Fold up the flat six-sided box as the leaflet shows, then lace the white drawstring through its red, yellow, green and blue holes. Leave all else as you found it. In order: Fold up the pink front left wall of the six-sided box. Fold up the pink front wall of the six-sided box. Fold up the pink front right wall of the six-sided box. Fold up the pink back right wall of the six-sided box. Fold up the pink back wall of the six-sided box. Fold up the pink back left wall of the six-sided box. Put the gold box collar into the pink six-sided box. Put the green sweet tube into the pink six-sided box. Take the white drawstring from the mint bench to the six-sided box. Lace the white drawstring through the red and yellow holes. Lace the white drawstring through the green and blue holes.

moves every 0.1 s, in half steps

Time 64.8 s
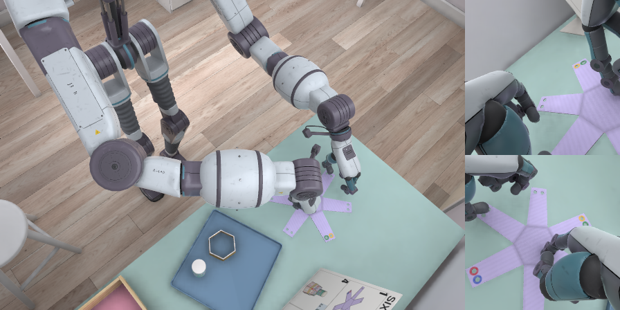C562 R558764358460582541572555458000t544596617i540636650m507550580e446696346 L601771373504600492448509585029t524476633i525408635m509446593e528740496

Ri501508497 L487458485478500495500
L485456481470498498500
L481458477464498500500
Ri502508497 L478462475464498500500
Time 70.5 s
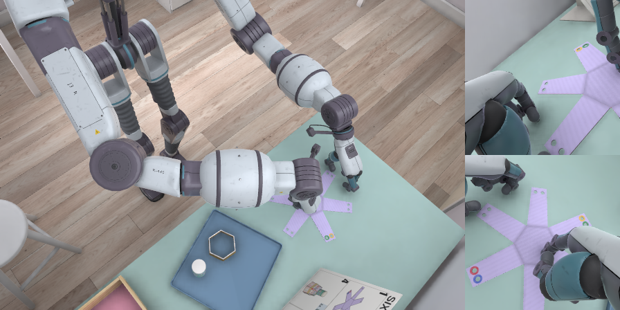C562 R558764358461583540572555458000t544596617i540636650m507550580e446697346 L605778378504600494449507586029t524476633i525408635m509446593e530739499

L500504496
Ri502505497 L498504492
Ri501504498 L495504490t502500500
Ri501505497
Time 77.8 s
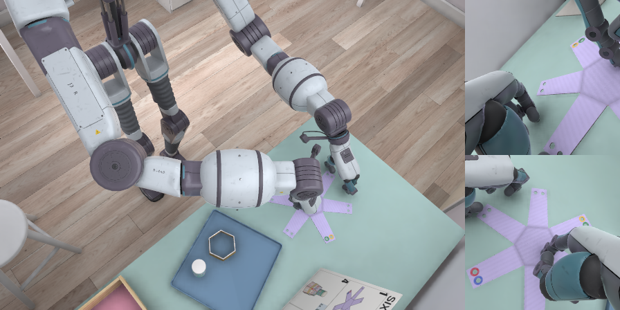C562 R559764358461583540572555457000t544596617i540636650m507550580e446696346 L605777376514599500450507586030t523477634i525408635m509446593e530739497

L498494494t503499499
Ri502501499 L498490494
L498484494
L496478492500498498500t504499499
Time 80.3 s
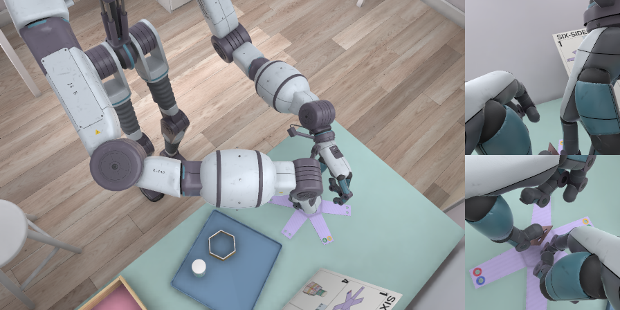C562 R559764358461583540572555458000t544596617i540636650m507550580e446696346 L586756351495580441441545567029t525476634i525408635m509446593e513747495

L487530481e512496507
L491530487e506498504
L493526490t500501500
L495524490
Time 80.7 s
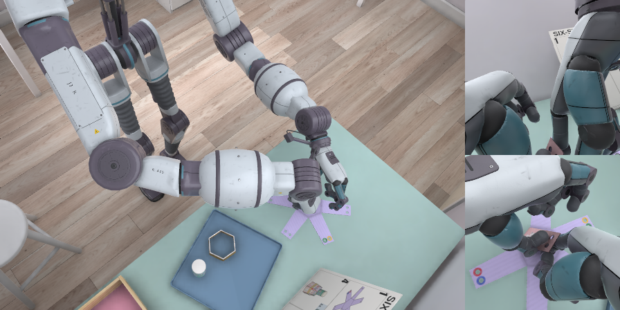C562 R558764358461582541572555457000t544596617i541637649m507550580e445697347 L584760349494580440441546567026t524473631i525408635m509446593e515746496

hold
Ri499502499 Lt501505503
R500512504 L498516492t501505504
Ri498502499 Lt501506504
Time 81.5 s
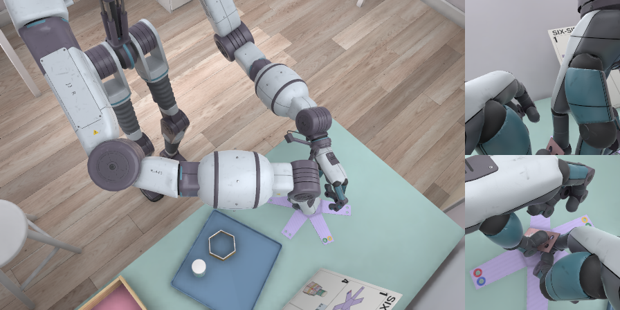C562 R558764358462582542572555457000t544596617i541637650m507550580e445697346 L584760349493580441441545567027t524474632i525408635m509446593e516746496

R502510504i497502499 Lt501508505
Lt501509505
hold
Lt502510504
hold
Ri497501500
L502510500502496502500t502510504
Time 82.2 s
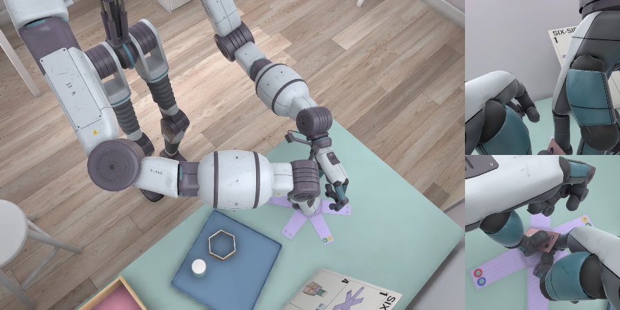C562 R558764358462582542572555457000t544596617i540636650m507550580e444697346 L584760349493580441441544567028t524476634i525408635m509446593e516746496

L513492513508492508500
L524472529515488511500t502509503
R498512502i499502499 L531458542521486515500t501504501
Ri500503498 L529466548523486517500t498496500i499498503
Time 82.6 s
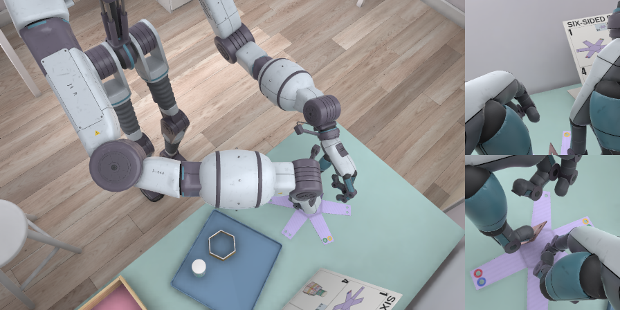C562 R559764358461583541572555458000t544596617i538635650m507550580e445697346 L589754356490586450432530567038t526485637i525408635m509446593e516746494

R496510502 L521488549525486519500t498494499
Ri501502499 L515504547525486519500t498495501i499497504
R496512500 L513510547525486519500
L511512543525488517500t499501503i499498503
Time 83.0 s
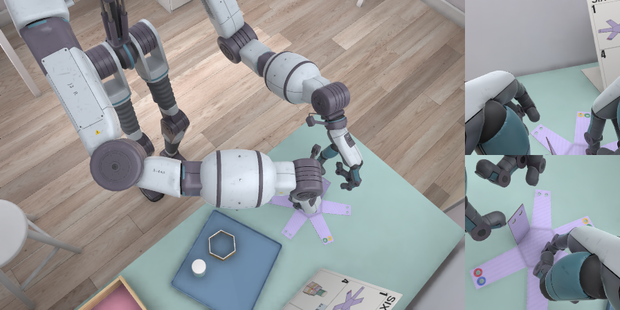C562 R559764358461582540572555458000t544596617i539636649m507550580e446697346 L591754367482591463422510562034t523479638i523404640m509446593e519744493

R496514502i501502499 L508512538521492515500
Ri501502499 L506508526515494511500
hold
Ri501501500
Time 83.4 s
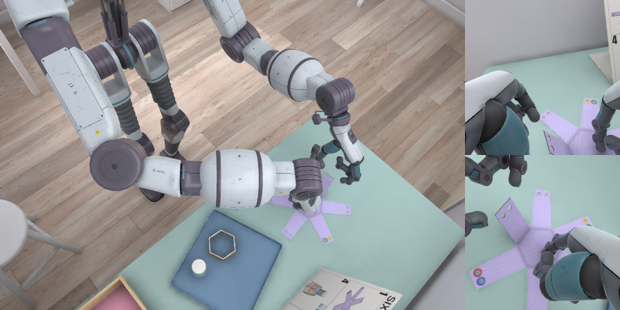C562 R559764358461583540572555458000t544596617i539636649m507550580e446697346 L592755371477593470420500560036t523481640i523403642m509446593e521743492

Ri502501500
hold
Ri501502500 L498510496500502500500
L493524490
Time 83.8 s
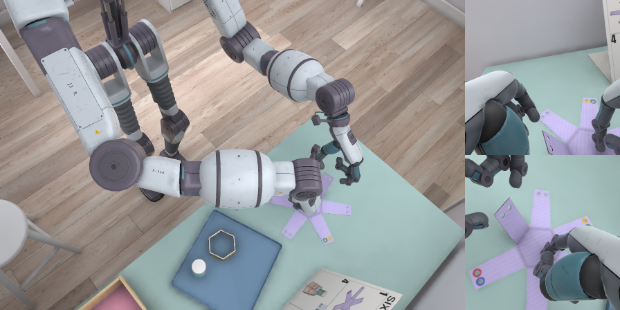C562 R558764358461583540572555457000t544596617i540635650m507550580e445697346 L592756371477593470421500561036t523481640i523403642m509446593e521743492

L489534487500502500500
L489536487
R498512504i502503498 L493526490
Ri502504498 L498514494
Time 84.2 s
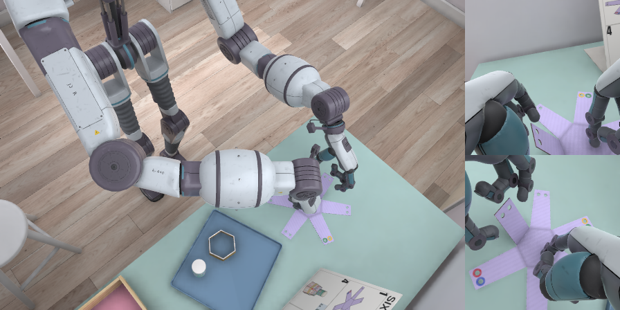C562 R558764358461583540572555457000t544596617i540635650m507550580e445697346 L590762368477593471421500561036t523481640i523403642m509446593e519744492

Ri502503498
hold
Lt501495493i501504494
Lt501492493i502507493
Lt501490495i502509495
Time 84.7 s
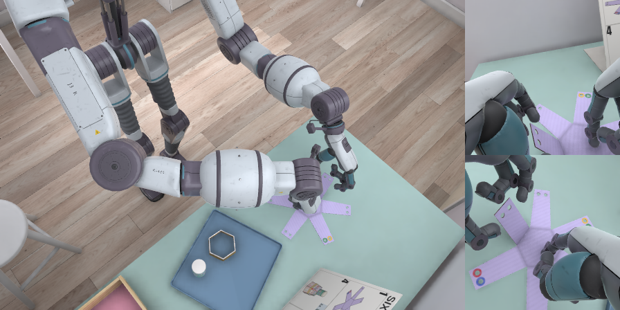C562 R558764358461583540572555457000t544596617i540636649m507550580e446697346 L589762368477593470421500561029t524476635i524407636m509446593e519744492

Lt500495500i500502500
Ri502502500 Lt500501499i500500499m500500498
Li500499499m500500496
Ri502503499 Lt500501499i500501499
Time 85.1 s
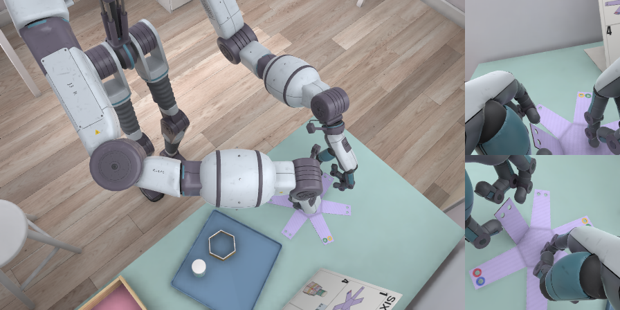C562 R558764358461583540572555457000t544596617i540636650m507550580e446697347 L589762368477593470421500561025t524473633i525410635m509446591e519744492

Ri502503499 Lt500498500i500503500m500500496
Lt500499500i500501500m500500503
Lt500497500i500503500
Lt500496500i500504500
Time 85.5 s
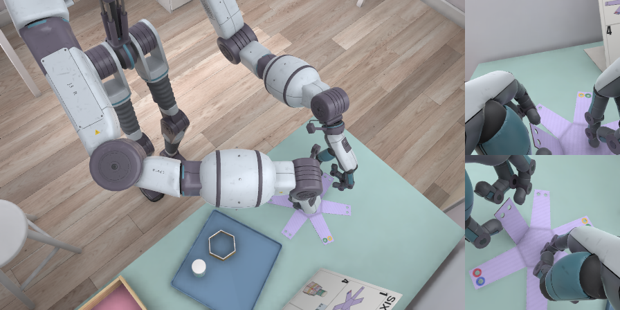C562 R558764358461583540572555457000t544596617i540636650m507550580e446697346 L589762368477593470421500561022t524472633i525412635m509446591e519744492

Ri502504498 Lt500496500
Lt501500500i500499500
Li500499500m500500497
Lt500498500i500501500m500500496
hold
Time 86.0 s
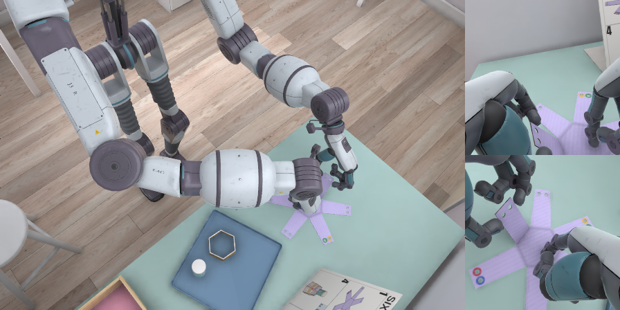C562 R558764358461583540572555457000t544596617i540636650m507550580e446697346 L589762368477593470421500561020t525470633i525415635m509446590e519744492

Lm500500496
Lt500498499i500502500
R498512502
Lt500498499
R498508502
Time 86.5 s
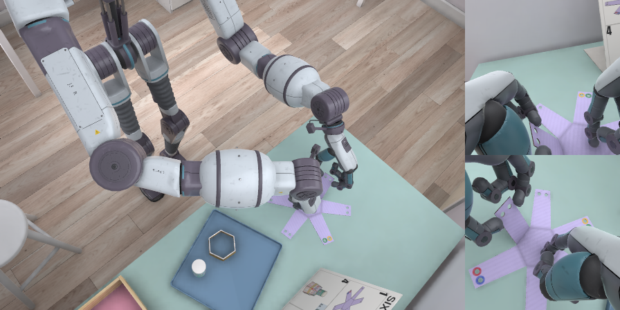C562 R558764358461583540572555457000t544596617i540636650m507550580e446697346 L589762368477593470421500561018t524469633i525416635m509446586e519744492

R498500504504496506500
R498492504 L504502498500504500500
R500492502 L508500494500512500500
Ri499499501 L511500489500522500500
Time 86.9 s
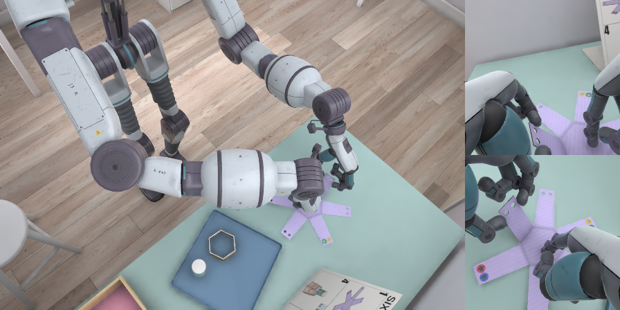C562 R558763358459582541572557459000t544596617i542639648m507550580e446696346 L590762368477593471422500563017t524469633i525416635m509446586e521743492

Ri498497501 L513502487500530502500
L515506487500532502500
L515502485500534502500
L513502483500536502500
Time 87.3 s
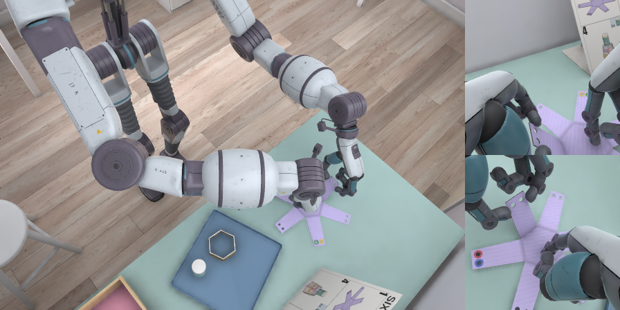C562 R558763358458581541571557459000t544596617i540636649m507550580e447696346 L593762365470593478440500580017t524469633i525416635m509446586e531737489

L513502483500534500500
L511502481500534500500
L509502479498534502500
L509500479498534502500
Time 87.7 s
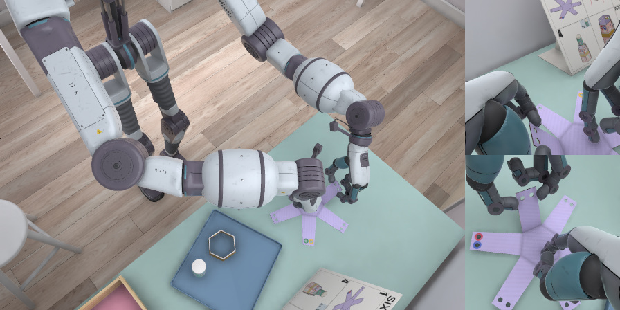C562 R558763358458581541571557459000t544596617i540636649m507550580e447696347 L595762361466593486463500593017t524469633i525416635m509446586e540730483

L507502482500534500500
L507500480500534498500
L503500480502534496500
L501500480502534494500
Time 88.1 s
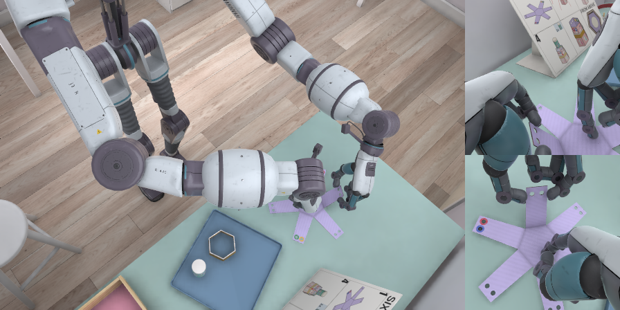C562 R558763358458581541571557460000t544596617i540636649m507550580e447696347 L596762357465594496488500599017t524469633i525416635m509446586e547722474

L501500480500532492500
R500502500 L501500482500530492500
R500508500 L499500484500526492500
R502512500 L499500488500520494500t500499500
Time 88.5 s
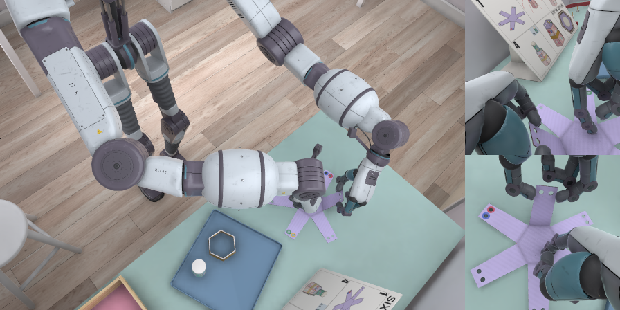C562 R558763358458581541571557460000t544596617i540636649m507550580e447696347 L596761353470595503510500599017t524469633i525416635m509446586e550715465

R500514500 Lt500499500i500501500
R500512502 Lt500501500i500499500
R498512502i500501500
Lt500502500i500499500
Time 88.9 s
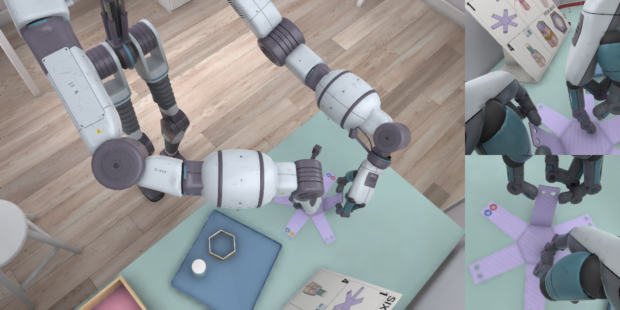C562 R559764358460582541572556459000t544596617i539634650m507550580e446696347 L596762353472596504515500599019t524469633i525415635m509446586e551713464

Ri501502500 Lt500502500i500499500
Ri501503499 L504492498t500502500i500498500
Ri501504499 L512464497t500505500i499494500m500500501
L520442503502498498500t500502500i500497500m500500504
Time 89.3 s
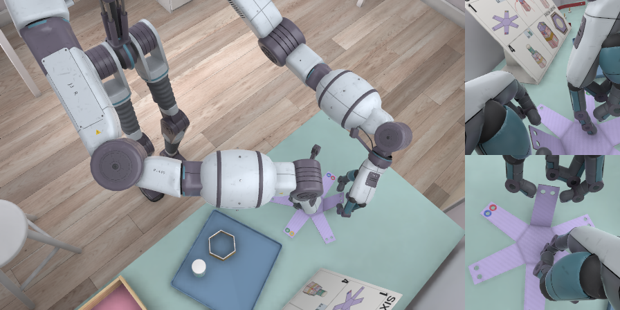C562 R559764358460582541572555459000t544596617i539633651m507550580e446697347 L597759352472596504514500599023t524472633i525412635m509446586e551712464

Ri502505498 L530452524502488492500t500504501i499496500m500500505
Ri502506498 L533476546501478486500t500502500m500500505
L536492560501472482500t500502500i499497500
Ri501507497 L536496560499470480500i500499500
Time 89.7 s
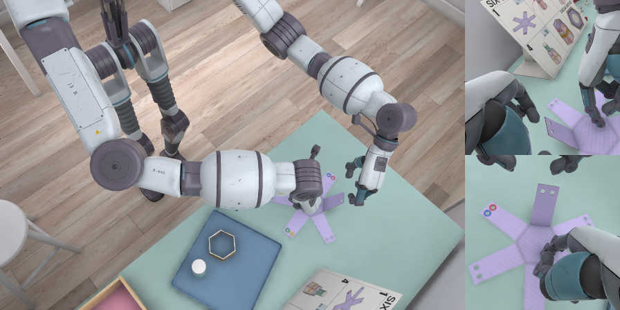C562 R558764358460582541572555459000t544596617i540634651m507550580e446697347 L604752361480598502500498600029t524476633i524408635m509446592e553716475

Ri501506497 L531506556499470480500m500500501
Ri502507497 L523520551501470480500
Ri502507497 L512532541501470480500
R498510500502498506500 L500544534501470480500
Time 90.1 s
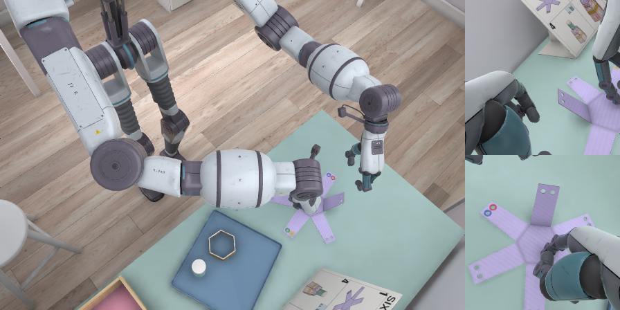C562 R558764358460582541572555459000t544596617i540634650m507550580e446697347 L609755372495600499478500597029t524476633i524408635m509446593e549724491

Ri502508497 L492554527501470478500
L487558523501470478500
L487558519501472480500
Ri502508497 L489552515501478484500
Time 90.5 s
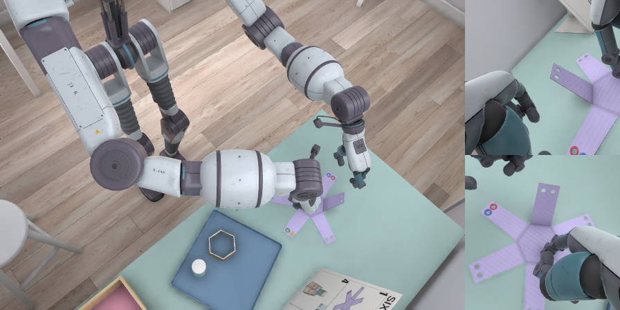C562 R558764358460582540572556459000t544596617i540635650m507550580e446697347 L608766377510599499457505590029t524476633i524408635m509446593e539733500

L494548508501488490500
Ri502508496 L498540502502494496500
R502512502 L500524500
hold
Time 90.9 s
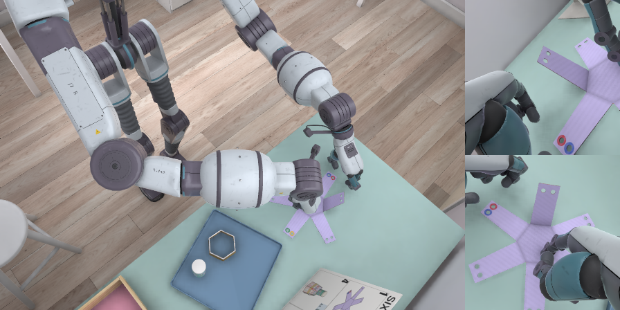C562 R558764358460582540572556459000t544596617i540635650m507550580e446697347 L607773379514599501452507587029t524476633i524408635m509446593e534737501

Ri502509496
Ri502509497
hold
L502504498
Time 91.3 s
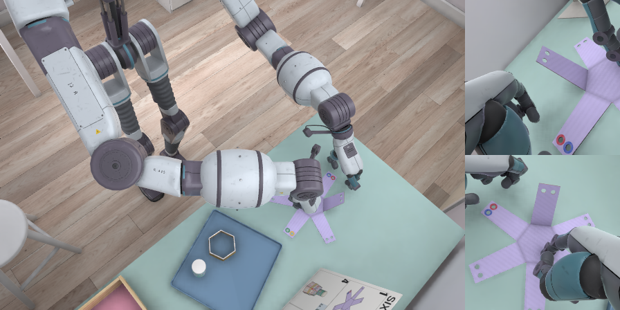C562 R558764358460582540572556459000t544596617i540635650m507550580e446697347 L607773379515599501452507587029t524476633i524408635m509446593e534737501

Ri502509496
R500510500
hold
Ri503510496
hold
